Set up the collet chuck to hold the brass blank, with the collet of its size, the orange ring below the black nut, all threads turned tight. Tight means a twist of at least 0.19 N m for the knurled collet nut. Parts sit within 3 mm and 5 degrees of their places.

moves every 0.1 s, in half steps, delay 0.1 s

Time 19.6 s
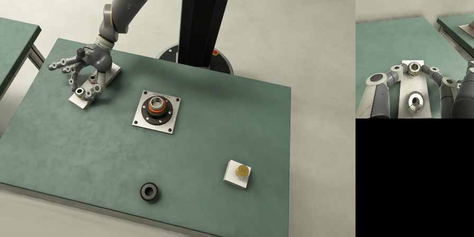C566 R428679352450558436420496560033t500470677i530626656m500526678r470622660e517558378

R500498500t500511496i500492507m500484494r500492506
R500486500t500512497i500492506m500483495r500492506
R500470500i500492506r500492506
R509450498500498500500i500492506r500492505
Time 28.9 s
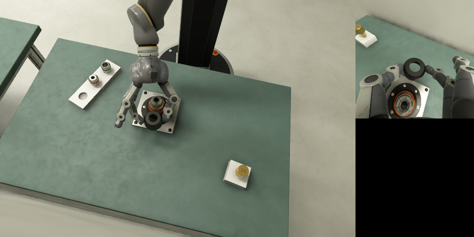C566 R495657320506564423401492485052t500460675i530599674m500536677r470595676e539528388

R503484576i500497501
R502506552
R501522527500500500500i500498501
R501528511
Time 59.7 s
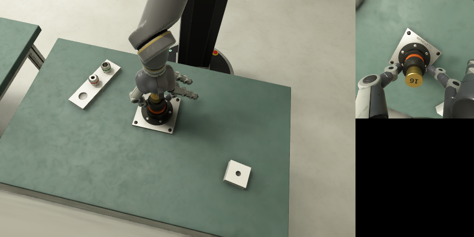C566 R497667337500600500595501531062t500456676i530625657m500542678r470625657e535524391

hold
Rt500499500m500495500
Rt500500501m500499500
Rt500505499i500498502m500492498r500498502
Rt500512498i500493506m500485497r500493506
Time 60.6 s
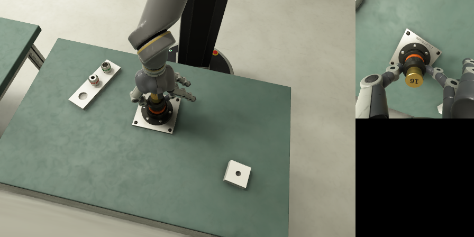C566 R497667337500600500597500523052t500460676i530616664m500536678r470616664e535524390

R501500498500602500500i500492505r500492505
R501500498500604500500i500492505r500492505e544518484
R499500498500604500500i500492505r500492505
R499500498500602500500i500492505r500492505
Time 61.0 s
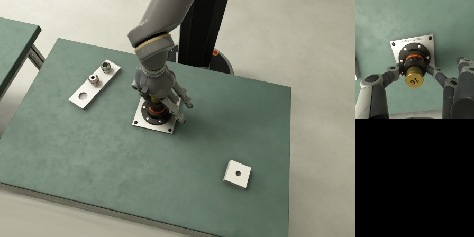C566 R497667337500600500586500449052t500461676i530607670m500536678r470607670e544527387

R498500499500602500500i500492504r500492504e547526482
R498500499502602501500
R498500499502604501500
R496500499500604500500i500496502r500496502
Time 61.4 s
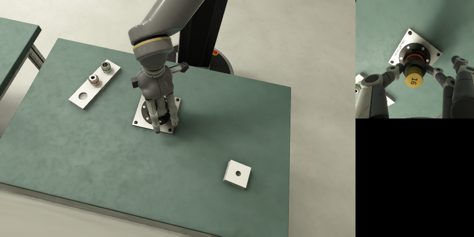C566 R497667336500600500514500401052t500460676i530598675m500536678r470598675e556534382

R496500501499602502500e546536484
R498500501501602502500
R498500501502604501500
R496500501500604500500e537542486
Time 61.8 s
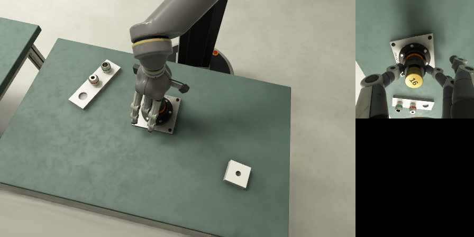C566 R497667336500600500447500415052t500460676i530595677m500536678r470595677e564540380

R495500503500602500500
R497500503500602500500
R497500503500604500500e534544491
R497500503500604500500
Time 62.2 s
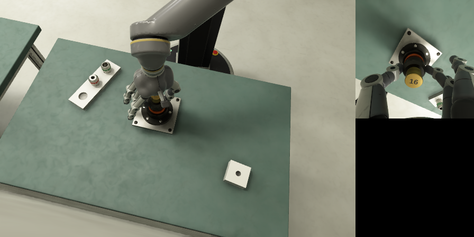C566 R496667336500600500402500478052t500460676i530594677m500535678r470594677e571549377

R499500504502604501500e529550492
R499500504502604501500
R499500504500602500500e525552493
R499500504500602500500
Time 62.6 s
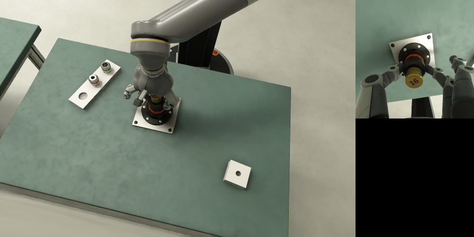C566 R496667336500600500416500555052t500460676i530594677m500535678r470594677e578560376

R499500504500604500500
R501500504500604500500
R501500502500604500500e517550499
R501500502500604500500
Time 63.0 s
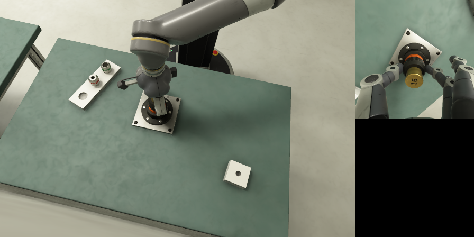C566 R496667337500600500481500598052t500460676i530594677m500535678r470594677e583570375

R501500502500602500500e511554499
R499500502500602500500
R500500500500604500500
R500500500500604500500
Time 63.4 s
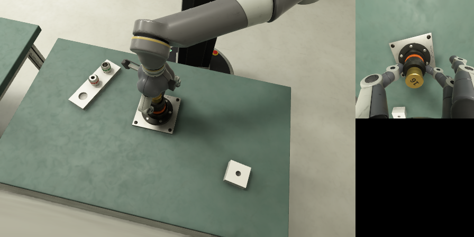C566 R496667337499600500557500582052t500460676i530594677m500535678r470594677e587582375

R500500500500604500500e505552504
R500500500500596500500
R500500500500558500500
R500500500500520500500
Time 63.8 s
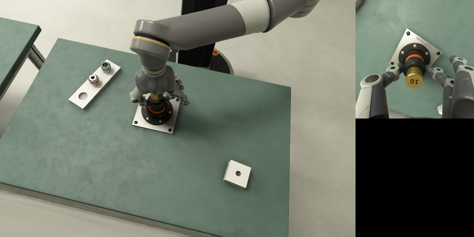C566 R497667337499600500597501523052t500460676i530594677m500536678r470594677e588592376

hold
hold
R500500500498502499500t500511497m500484496
R500500500498506499500t500504499m500495499
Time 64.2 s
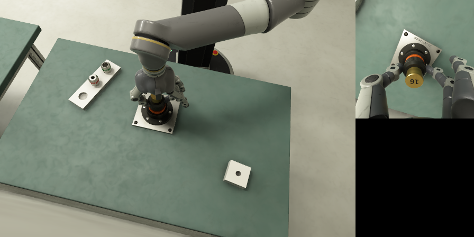C566 R497667337500600500598500519052t500460676i530594677m500536678r470594677e588593376

R500500500500508500500t500499500m500501500
R500500500502498501500t500498500m500502500
R500500500500458500500t500497500m500503500
R499500502500416500500t500496500m500504500e501468498
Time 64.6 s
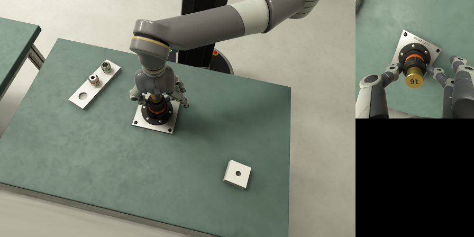C566 R497667337500600500598500522056t500458676i530594677m500538678r470594677e587593376

R499500502500398500500m500503500
R498500501500396500500t500498500i500515492m500503500r500515492
R498498499500396500500i500520488r500522487
R499498502500396500500i500521487r500523486e494452500
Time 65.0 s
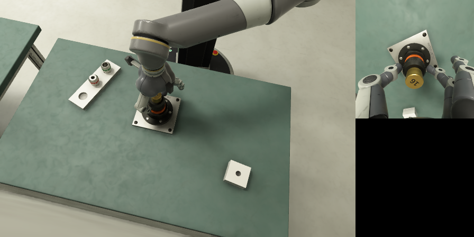C566 R496667337500600500546500589063t500456676i530606671m500542678r470606671e586581375

R499500502500396500500i500516489r500516489
R500500500500396500500i500511491r500510492
R499498498498396499500i500507494e484454499
R498498499498396499500r500503497
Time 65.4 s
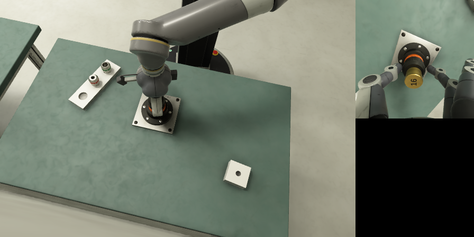C566 R496667337500600500478500597063t500456676i530621660m500542678r470622660e584572375

R498500499500396500500i500503497r500504496
R500500500500396500500i500505496
R500498500500396500500e479454507
R500498500499396502500
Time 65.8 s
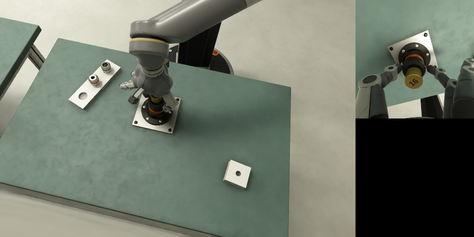C566 R496667337501600500414501551063t500455676i530621660m500542678r470622660e579561375

R501500498500396500500
R500498500500398500500e471456506
R500498500500398500500
R500500500500396500500
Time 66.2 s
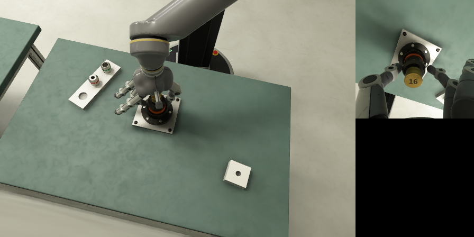C566 R496667337500600500403500474063t500455676i530623659m500542678r470622660e573551377

R501500498500396500500e466462511
R500500500500396500500
R502500501500396500500
R502498501500396500500e463464512
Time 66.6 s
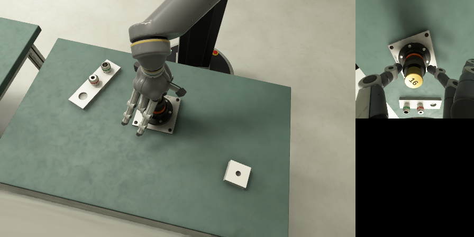C566 R496667336500600500452500412063t500455676i530623658m500542678r470622660e565542379

R500498500500396500500
R502500501500398500500
R500500500500398500500e461472514
R500498500500396500500
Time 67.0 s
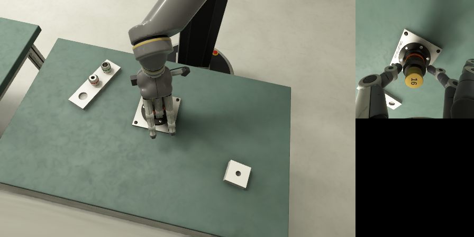C566 R496667336500600500530500405063t500455676i530623658m500542678r470622660e556534382

R502498501500396500500
R501500502500398500500e460478518
R499500502500396500500
R500500500500396500500
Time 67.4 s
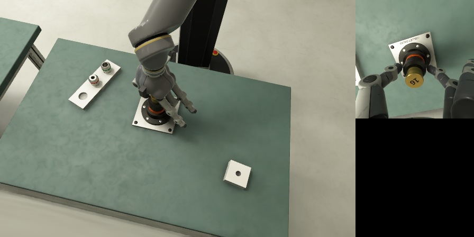C566 R497667337500600500590500455063t500455676i530623658m500542678r470622660e546529386

R500498500500398500500e460484516
R499500502500404500500
R500500500500442500500
R500500500500482500500
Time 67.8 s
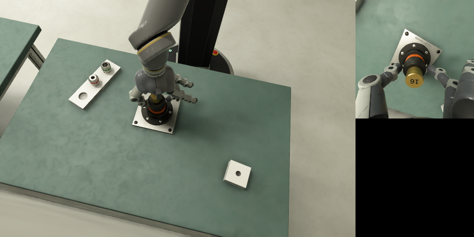C566 R496667337499600500596501527063t500455676i530623658m500542678r470622660e537525390

hold
hold
Rt500504500m500496500r500503497
Rt500505500m500495500
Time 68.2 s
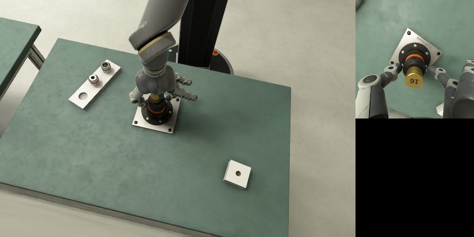C566 R497667337499600500595501530063t500456676i530623658m500542678r470622660e536525390

Rt500505500m500495500
Rt500505500m500495500
Rt500501500m500495500
Rt500502499i500501499m500496499
Rt500508498i500499501m500488497r500501499
Rt500513497i500495504m500481495r500497502
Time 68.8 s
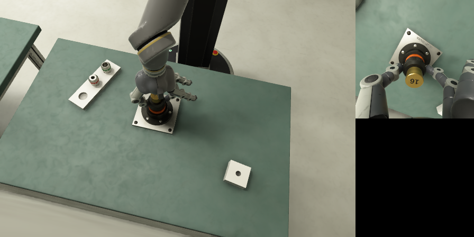C566 R497667337499600500595501530054t500460676i530623659m500537678r470621661e536525390

R500498500500506500500t500515497i500492507m500479495r500494505
R500498500500544500500i500491507m500479495r500493505
R500500500500586500500i500492506r500495503e537512486
R500500500500604500500t500514497i500492506m500479494r500496503
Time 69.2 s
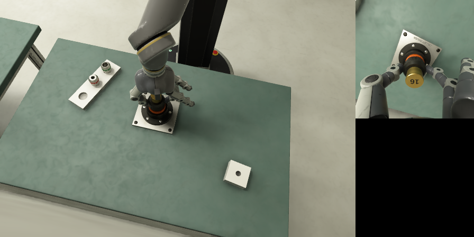C566 R496667337499600500600501507051t500461676i530614666m500536678r470612667e537525389

R500498500500606500500i500493505r500493504e547518482
R500500500500606500500
R500500500500606500500i500499501r500496502
R498500499500606500500r500495502e547526482
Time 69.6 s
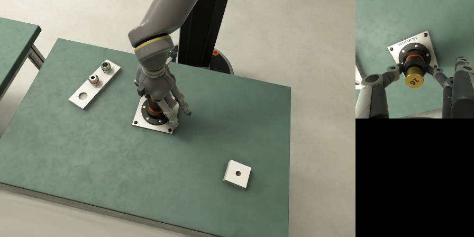C566 R497667336500600500573500432051t500461676i530607671m500536678r470604672e547529386

R498500499500606500500r500494503
R498500499502606501500
R498500499502606501500r500494503e546536484
R498500499499606502500
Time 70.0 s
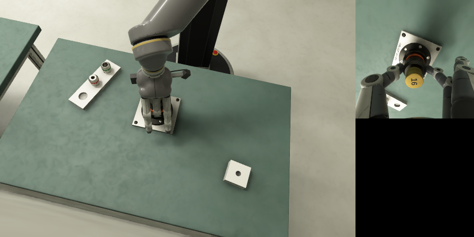C566 R496667336501600501500501400051t500461676i530607671m500536678r470599674e557535382

R498500501499604502500
R498500501500604500500e539540486
R496500501500606500500
R498500501500606500500
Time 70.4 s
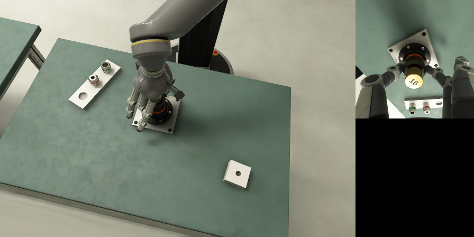C566 R496668336500600500427500431051t500461676i530606671m500535678r470596676e566544379

R497500503500606500500e536546490
R497500503500606500500
R497500503502606501500
R497500503502606501500e529550492
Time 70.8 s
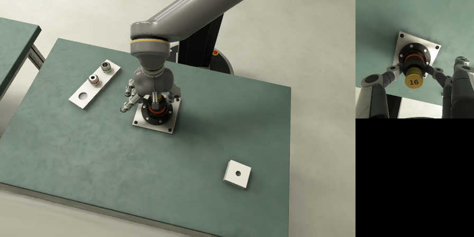C566 R496668336500600500400500507051t500461676i530606671m500535678r470595676e574553377

R499500504500606500500
R499500504500606500500e526552495
R499500504500606500500
R499500504502606501500
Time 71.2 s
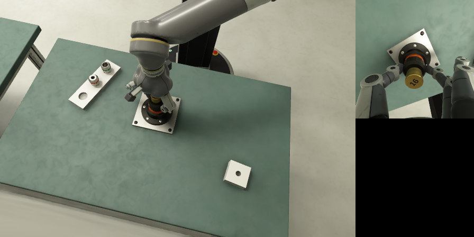C566 R496668337501600500437501577051t500461676i530606671m500535678r470595676e580564375

R499500504502606501500e521550500
R499500502500606500500
R499500502500604500500
R499500502500604500500e514550502
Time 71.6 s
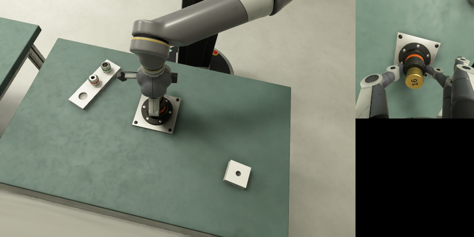C566 R496668337500600499513501599051t500461676i530606671m500535678r470595676e585575375

R499500502502604501500
R499500502502586501500
R499500502500568500500
R499500502500560500500e501532502
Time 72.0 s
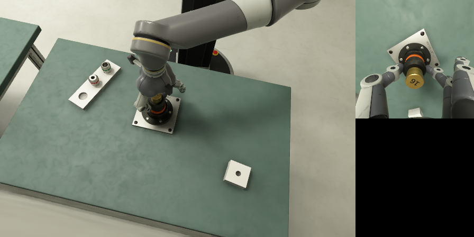C566 R497668337499600500574501567051t500461676i530606671m500536678r470595676e587585375

R499500502500556500500
R503500497499536498500
hold
R504500493
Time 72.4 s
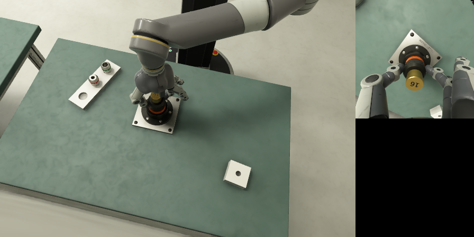C566 R496668338500600500591500540051t500462676i530606671m500536678r470595676e587591376

hold
Rt500510498i500501499m500484496r500499500
R504498493t500503499m500494499
Rt500499500i500501500m500501500r500501500
R504496493t500498500m500502500r500501500
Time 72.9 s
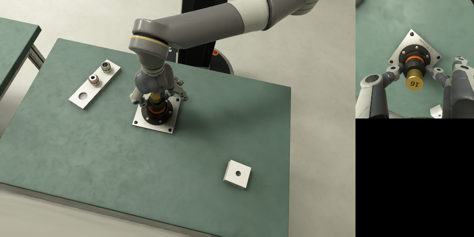C566 R496668337500600500591500540052t500461676i530604673m500537678r470594676e587590375

R504494495t500497500m500503500
R502486499t500496500m500504500
R499472502t500487500i500509494m500511500r500514492
R499448502t500485500i500514490m500513500r500520488
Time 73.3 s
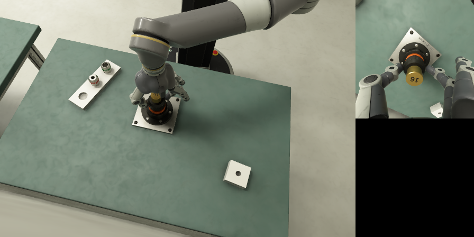C566 R497665337500600500592500540060t500457676i530607671m500540678r470596676e587589375

R499426502t500489500r500520487
R503412505i500507494m500506500r500516489
R506408516i500506495r500511492
R516416538e526442518
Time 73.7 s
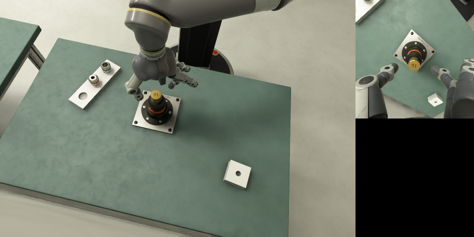C566 R497649338500600499592500540083t500445676i530619662m500552678r470620661e588578376

R523428557502500501500r500503497
R527442564i500504497
R524454561
R518468547
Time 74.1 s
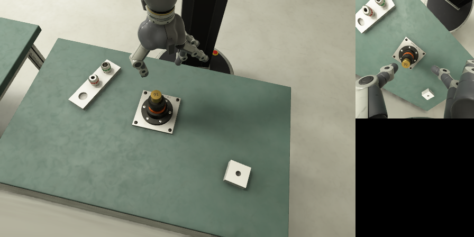C566 R502633350499600499592501540084t500445676i530623658m500553678r470624657e595566381

R513480529
R506490514
hold
hold
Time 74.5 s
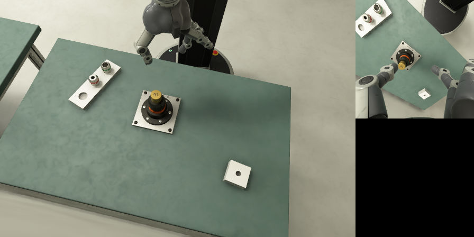C566 R504629355499600500592501540084t500445676i530623658m500553678r470625657e599561384

hold
hold
hold
hold
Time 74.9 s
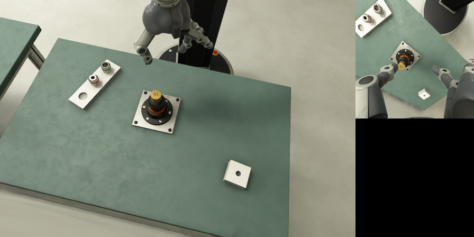C566 R504630355500600500592500540084t500445676i530623658m500553678r470625657e599561384

hold
hold
hold
hold
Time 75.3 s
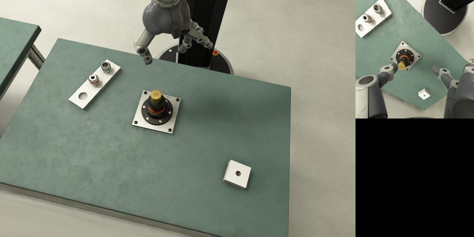C566 R504630355500600500592500540084t500445676i530623658m500553678r470625657e599561384

hold
